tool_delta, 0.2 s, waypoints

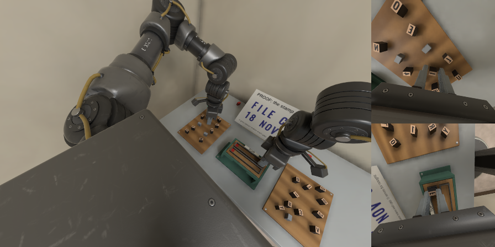R 286 447 157, 0 100 0, -71 0 -70, 17. L 125 516 402, 0 100 1, 18 -1 98, 26. Base. Camera 550, 0 81 59, 100 0 0

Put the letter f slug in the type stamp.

R500500500500500500510 L500500500500500500474
